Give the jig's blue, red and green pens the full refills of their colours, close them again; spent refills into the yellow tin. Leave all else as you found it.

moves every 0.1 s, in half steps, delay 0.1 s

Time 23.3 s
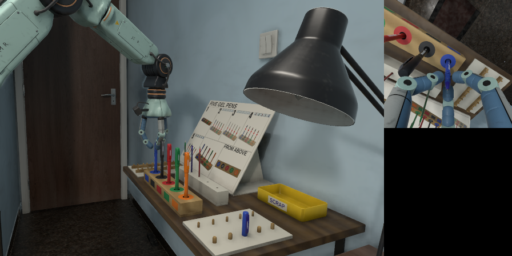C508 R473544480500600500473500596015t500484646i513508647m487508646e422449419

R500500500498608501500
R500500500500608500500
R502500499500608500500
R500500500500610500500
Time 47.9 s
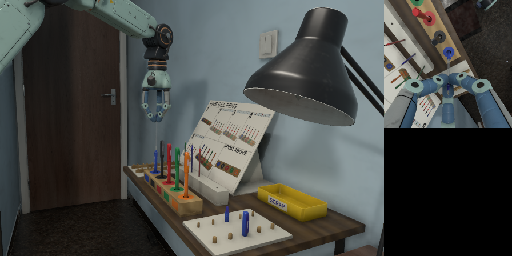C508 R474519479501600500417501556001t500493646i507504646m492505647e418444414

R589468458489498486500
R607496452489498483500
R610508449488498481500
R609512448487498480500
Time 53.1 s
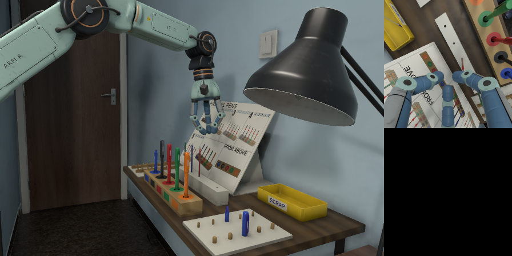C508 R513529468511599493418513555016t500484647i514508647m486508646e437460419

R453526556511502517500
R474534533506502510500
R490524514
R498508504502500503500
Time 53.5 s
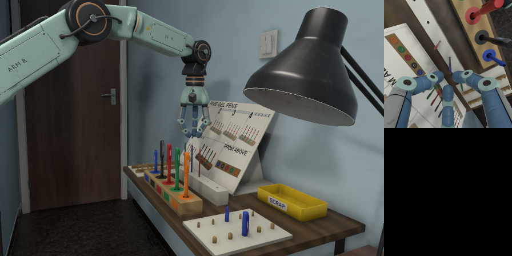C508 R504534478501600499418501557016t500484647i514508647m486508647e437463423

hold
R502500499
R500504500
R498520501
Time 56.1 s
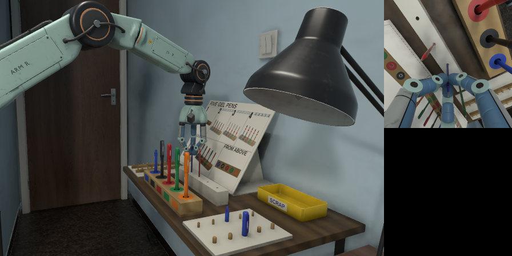C508 R503548479500600500418500557001t500492646i507504647m492504647e439466425

R491420501
R475410502
R447414503
R421426502
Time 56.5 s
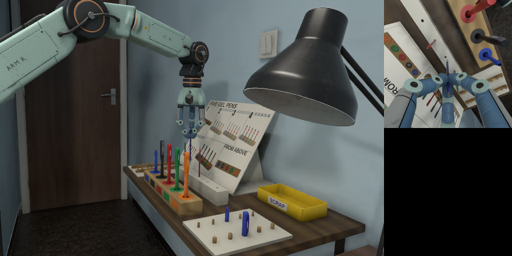C508 R500532479500600500418500557001t500492646i507504647m493504646e435460423

R406444500500498500500
R403458500
R423476501
R447490503
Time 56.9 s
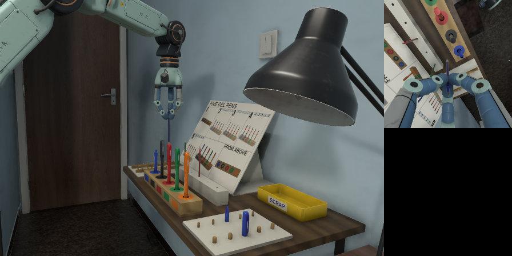C508 R481519479501600501417500556001t500492646i507504647m493504646e422447416

R472498501
hold
R500502500
hold
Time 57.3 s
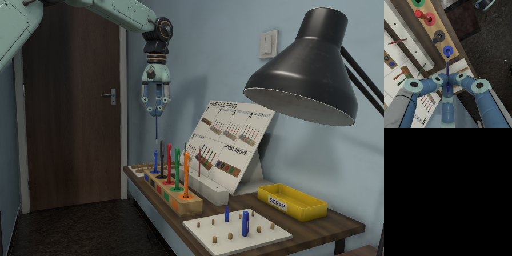C508 R473517479500600500417500556001t500492646i507504647m493504646e418444414

hold
hold
R497512499
R497522499
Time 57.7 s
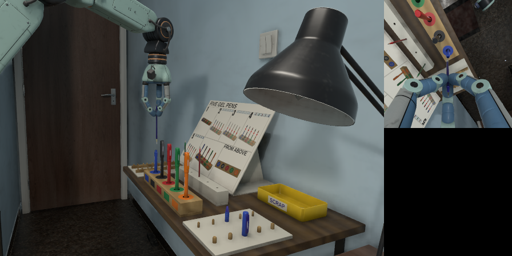C508 R473518479500600500417500556001t500492646i507504647m493504646e418444414

R497514499
hold
R500500500
hold
hold
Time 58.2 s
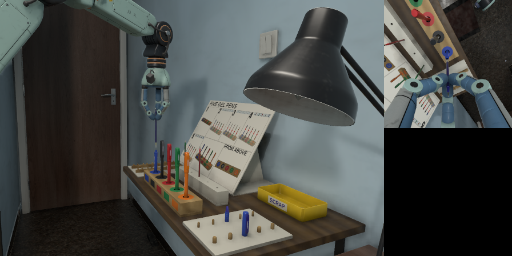C508 R473520479500600500417500556001t500492646i507504647m493504646e418444414

R500502500
R501506497i493495495m507495496
R501508497
R500510500
R500510500
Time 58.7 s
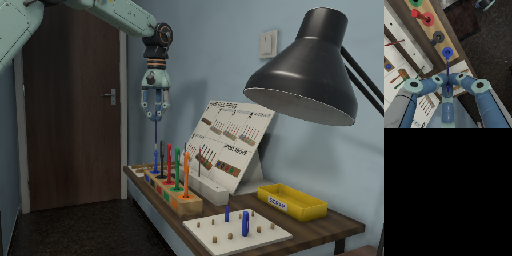C508 R473522479500600500417500556001t500492646i507504646m492504646e418444414

R500510500
R500500500
hold
hold
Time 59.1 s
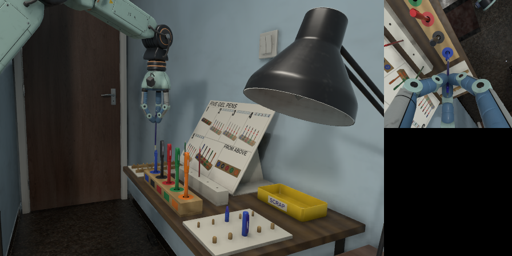C508 R473523479500600500417500556001t500492646i507504646m492504646e418445414

hold
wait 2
R500494500
R500488500
R500490500i493496497m507496496
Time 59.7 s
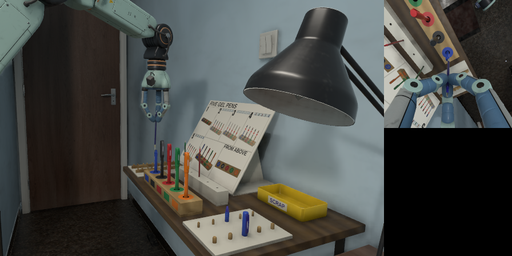C508 R473522479500600500417500556001t500491646i507504646m492504646e418444414

hold
hold
hold
R501502502
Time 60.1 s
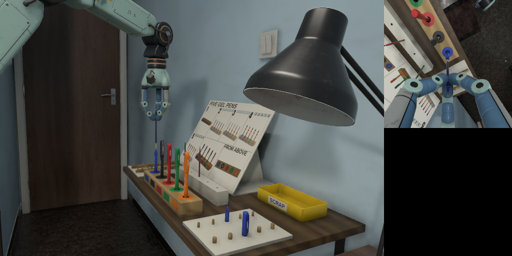C508 R473521479500600500417500556001t500492646i507504647m492504646e418444414

R501504502
R501506502
R501506502
R500506500
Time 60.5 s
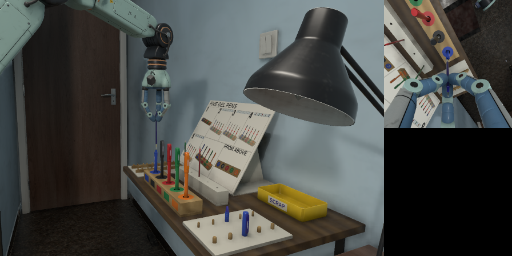C508 R473522479500600500417500556001t500492646i507504647m492504646e418445415

R500508500
R500508500
R500500500
hold
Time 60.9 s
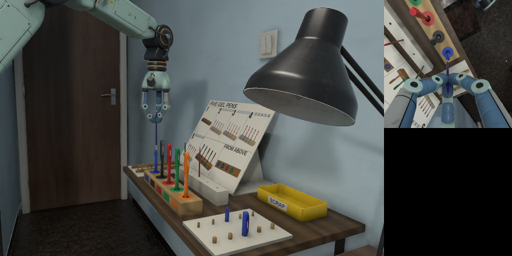C508 R473523479500600500417500556001t500492646i507504647m492504646e418445415

hold
R500500500
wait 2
R500494500
R500488500
R500490500
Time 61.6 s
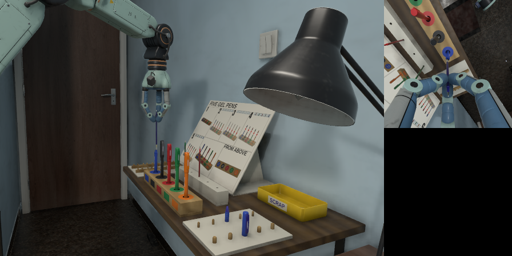C508 R473522479500600500417500556001t500492646i507504647m492504646e418445415

hold
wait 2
R499502498
R497504499
R497506499
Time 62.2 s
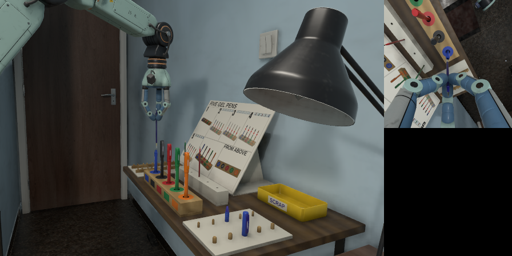C508 R473521479500600500417500556001t500492646i507504647m492504646e418445414

R500506500
R500508500
R500510500
R500508500
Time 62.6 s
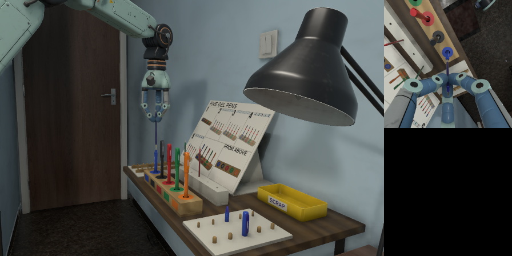C508 R473522479500600500417500556001t500492646i507504647m492504646e418445415

R500506500
hold
hold
hold
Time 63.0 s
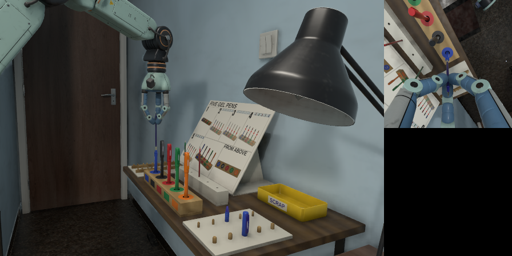C508 R473524479500600500417500556001t500492646i507504647m492504646e418445415

R500530500
R502560499
R503572501
R503576501
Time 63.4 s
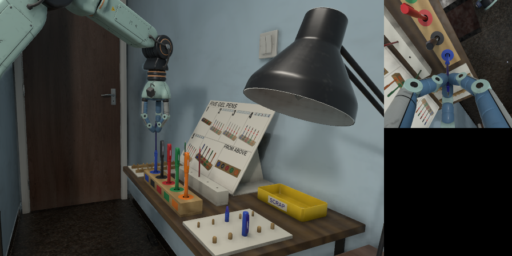C508 R473532479500600500417500556001t500492646i507504647m492504646e419446416

R502568499499500498500
R502554499t500505498i494497497m505497498
R500532500t500502499i498499499m502499499
Rt500499500i501500500m499500500
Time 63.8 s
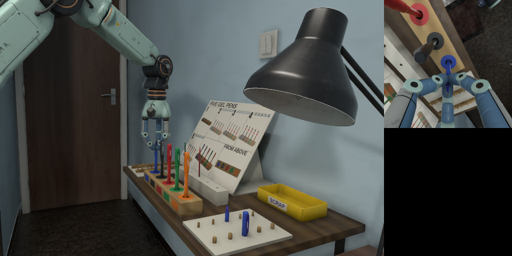C508 R474546479500600500417500556001t500492647i507504647m492504647e422449419

Rt500496500i503501500m498501500
Rt500495500i505502500m496502500
Rt500493500i507504500m494504500
Rt500496500i505503500
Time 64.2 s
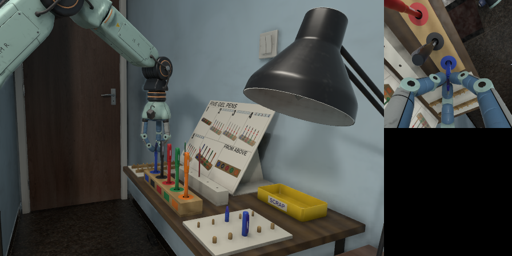C508 R474546479500600500417500556011t500486647i512506647m488506647e422449419

Rm498502500
hold
hold
R500466500
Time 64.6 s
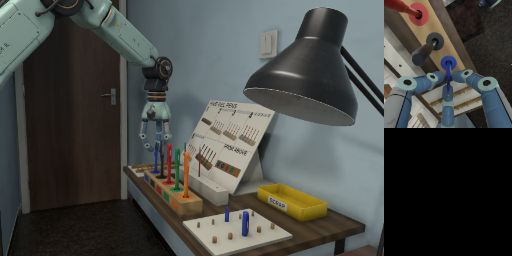C508 R474546479500600500417500556016t500484647i514508647m486508647e422449419

R502434496i499500500
R513428480500494500500
R531442459500488500500
R551466430501484502500
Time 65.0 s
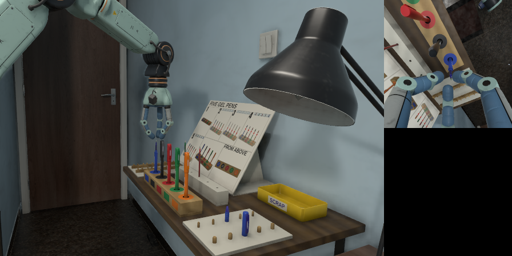C508 R476534476501600500415501553016t500484647i514508647m486508647e420446416

R566490409499484503500
R572500397500484500500
R571502399499484498500
R571500399499484498500
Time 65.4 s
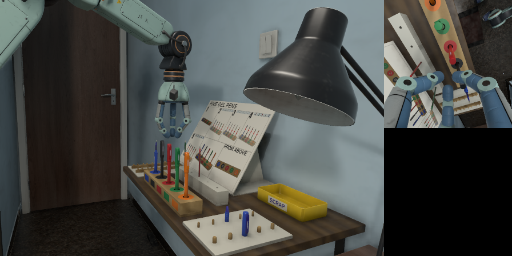C508 R490531456500600501410499543016t500484647i514508647m486508647e422444408

R572500397499482498500
R572500400499482498500
R571502399497484499500
R572504397497484499500
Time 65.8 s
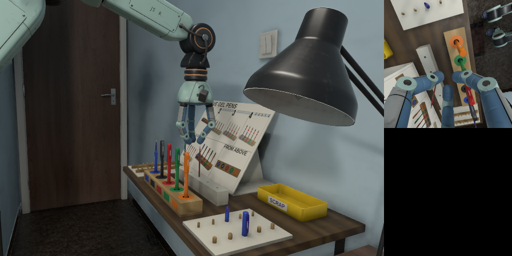C508 R507531430500600500404500529016t500484647i514508647m486508647e430445401

R572508400500482500500
R564532410500482500500
R555562423499480498500
R535590450499480498500
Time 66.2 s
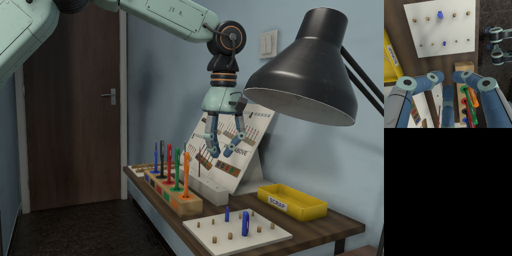C508 R520536412499600500401499517016t500484647i514508647m486508647e437450396

R516606476499482498500
R503590493499486498500
R499564498499492498500
R498532501501496497500
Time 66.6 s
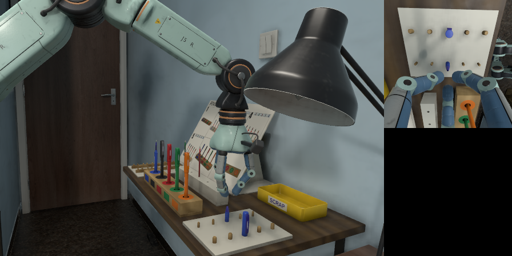C508 R523556407499600500400499504016t500484647i514508647m486508647e446457395

hold
hold
R500500500
R500504500
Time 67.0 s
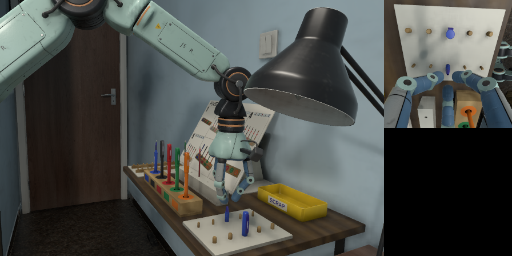C508 R523558407500600500400500503016t500484647i514508647m486508647e447458396

R500522500
R500538500
R500542500
R500536500
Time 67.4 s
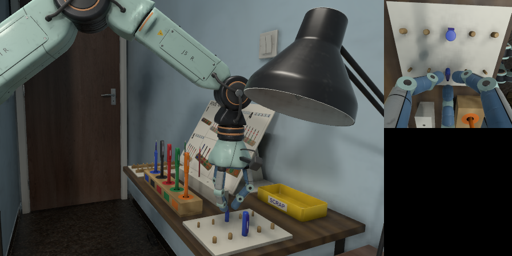C508 R523565407500600500400500503016t500484647i514508647m486508647e449460396

R500522500
hold
hold
Rt500505500i495497500m505497500
hold
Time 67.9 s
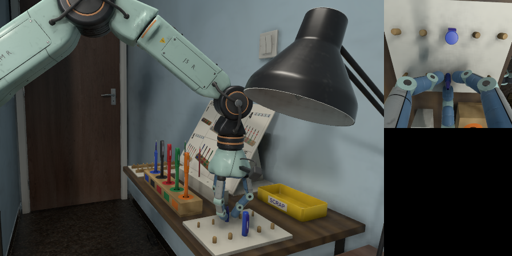C508 R523568407500600500400500503016t500484647i514508647m486508647e450461396

Rt500505500i495497500m505497500
Rt500505500i495496500m505497500
Rt500503499i496497498m504498498
Rt500507496i490494494m510495494
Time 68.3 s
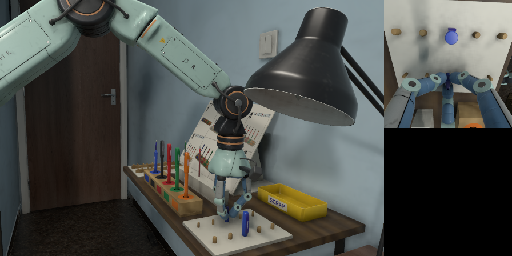C508 R523568407500600500400500503006t500489647i510506648m490506648e450461396

Rt500511493i485491489m515492489
Rt500512493i484491489m515491490
Ri485492490
R500502500
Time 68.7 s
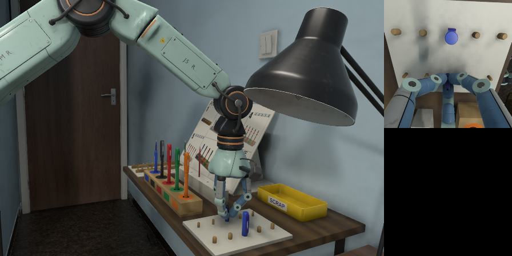C508 R523568407500600500400500503004t500490646i508505647m492505646e450461396

R500504500
hold
hold
R500470500500498500500
